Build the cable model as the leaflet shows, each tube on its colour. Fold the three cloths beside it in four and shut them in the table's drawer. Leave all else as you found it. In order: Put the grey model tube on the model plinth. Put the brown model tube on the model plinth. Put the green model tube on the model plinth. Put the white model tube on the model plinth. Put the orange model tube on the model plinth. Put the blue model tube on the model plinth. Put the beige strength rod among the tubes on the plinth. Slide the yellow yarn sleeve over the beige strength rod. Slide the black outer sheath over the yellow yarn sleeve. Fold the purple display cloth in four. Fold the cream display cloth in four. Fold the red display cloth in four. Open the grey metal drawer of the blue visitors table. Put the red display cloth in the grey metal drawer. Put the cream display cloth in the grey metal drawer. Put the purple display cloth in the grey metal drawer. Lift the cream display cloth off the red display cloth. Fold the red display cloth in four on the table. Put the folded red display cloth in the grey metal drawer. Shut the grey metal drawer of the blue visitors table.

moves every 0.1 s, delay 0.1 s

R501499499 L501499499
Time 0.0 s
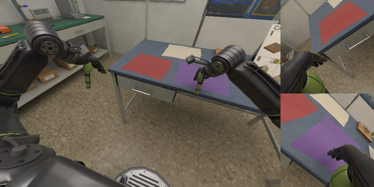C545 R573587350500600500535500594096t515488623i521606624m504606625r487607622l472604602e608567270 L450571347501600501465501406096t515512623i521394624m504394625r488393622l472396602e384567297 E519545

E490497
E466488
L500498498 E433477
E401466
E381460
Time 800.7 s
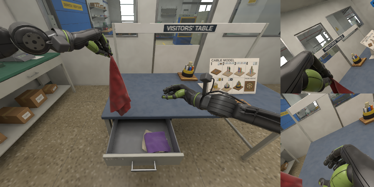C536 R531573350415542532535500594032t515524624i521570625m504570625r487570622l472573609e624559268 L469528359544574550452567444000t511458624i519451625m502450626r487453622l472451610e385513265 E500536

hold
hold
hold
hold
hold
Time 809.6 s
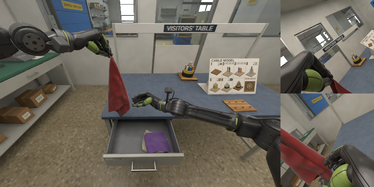C536 R492590355404526494494500600030t515524624i521569625m504569625r487570622l472572609e603573292 L469529359544574550452567444000t511458624i519451625m502450626r487453622l472451610e386513265 E500536

R492500500
R492500500
R492500500500500501500
R492499501
R492500501
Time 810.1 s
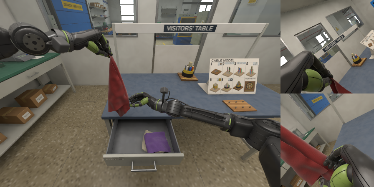C536 R488591356404525494493500600030t515524624i521569625m504569625r487570622l472572609e600575293 L469529359544574550452567444000t511458624i519451625m502450626r487453622l472451610e386513265 E500536

R491499500
R491500500
R493499501
R494500500
R495499499
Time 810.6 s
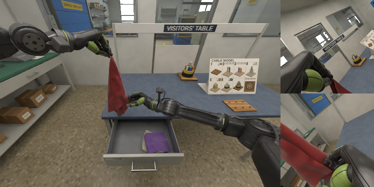C536 R483591357403525494493500600030t515524624i521569625m504569625r487570622l472572609e596577296 L469529359544574550452567444000t511458624i519451625m502450626r487453622l472451610e386513265 E500536

R496500500
R497499500
hold
hold
R500499499
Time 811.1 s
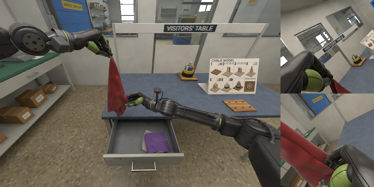C536 R482591357404525494494500600030t515524624i521569625m504569625r487570622l472572609e595578296 L469529359544574550452567444000t511458624i519451625m502450626r487453622l472451610e386513265 E500536

hold
hold
hold
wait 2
Rt500504500i500495500m500496500r500494500l500495500
hold
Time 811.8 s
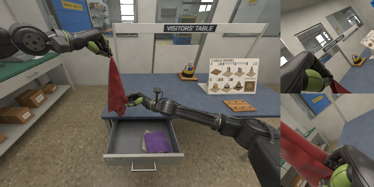C536 R481591357403525494494500600030t515524624i521569625m504569625r487570622l472572609e594578296 L469529359544574550452567444000t511458624i519451625m502450626r487453622l472451610e386513265 E500536

Rt500504500i500495500m500496500r500494500l500495500
Rt500504500i500495500m500496500r500494500l500495500
Ri500495500m500496500r500494500l500494500
Rt500503500i500495500m500496500r500494500l500494500
Rt500503500i500495500m500496500r500494500l500494500
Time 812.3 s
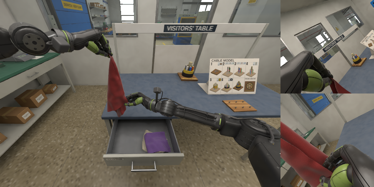C536 R481591357403525494494500600016t515530624i521560626m504562625r487560622l472562609e594578296 L469529359544574550452567444000t511458624i519451625m502450626r487453622l472451610e386513265 E500536

Rt500504500i500495500m500496500r500494500l500494500
Rt500504500i500494500m500495500r500494500l500494500
Rt500504500i500494500m500495500r500494499l501494500
Rt500504500i500494499m500495500r500494499l501494500
Rt500504500i500494499m500495500r500495500l501495500
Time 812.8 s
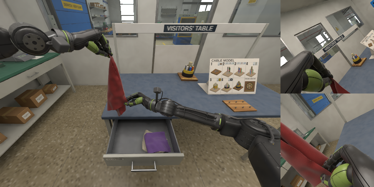C536 R481591357403525494494500600004t515535624i521553626m504555625r487551622l472553610e594578296 L469529359544574550452567444000t511458624i519451625m502450626r487453622l472451610e386513265 E500536

Rt500504500i500495499m500495500
Rt500505500m500495500
Rt500506500m500495500
Rt500507500
Rt501510497i499494498m500498499
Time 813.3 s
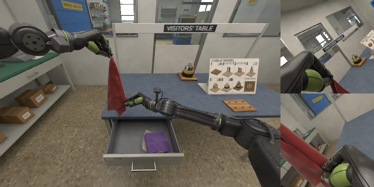C536 R481591357403525494494500600000t514537626i521549625m504548626r487547622l473549610e594578296 L469529359544574550452567444000t511458624i519451625m502450626r487453622l472451610e386513265 E500536

Rt502519493i499490496m500496498
Rt503527488i498485493m501493496
hold
hold
hold
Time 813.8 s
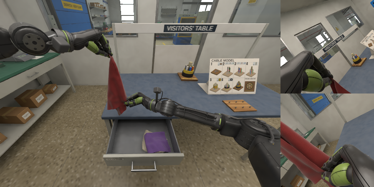C536 R481591357403525494494500600000t514540625i522549625m505547625r487547622l473549610e594578296 L469529359544574550452567444000t511458624i519451625m502450626r487453622l472451610e386513265 E500536

hold
hold
hold
hold
hold
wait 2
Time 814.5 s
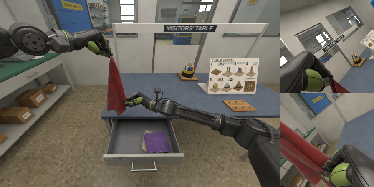C536 R481591357403525494494500600000t514540625i522549625m505547625r487547622l473549610e594578296 L469529359544574550452567444000t511458624i519451625m502450626r487453622l472451610e386513265 E500536

hold
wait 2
Le497507504
Le494514507
L501499499e493517508
Le494519510
